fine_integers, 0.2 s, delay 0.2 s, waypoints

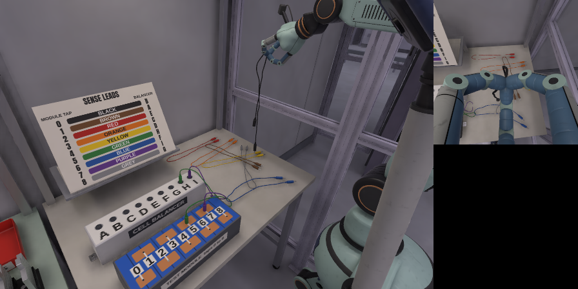R 450 -48 568, 79 -9 -61, -38 -85 -36, 0, tips 0 -7 134, 6 4 135, -6 5 134. Base. Camera -48 664 742, 60 -59 -54, -68 -73 3
45022,-4793,56818,-25665,7886,-13001,0,0,-708,13421,635,395,13464,-582,451,13406,0,0,0

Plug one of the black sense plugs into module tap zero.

44988,-4791,56791,-25697,7896,-12966,0,0,88,12849,-381,-180,12669,364,-220,12685,34,60,8
